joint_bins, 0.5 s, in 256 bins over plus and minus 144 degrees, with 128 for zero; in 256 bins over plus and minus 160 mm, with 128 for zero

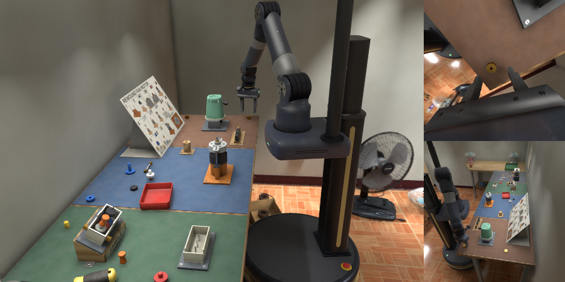R joints 70 45 96 0 39 -135, 203 -401 50, 0 0 -100, 90 -43 0, 59. Torso joints 523. Base. Camera 409 1403 668, 0 -92 -40, -100 2 -5

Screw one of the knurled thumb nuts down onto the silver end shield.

128 131 130 128 124 128 104 128 128 128 128
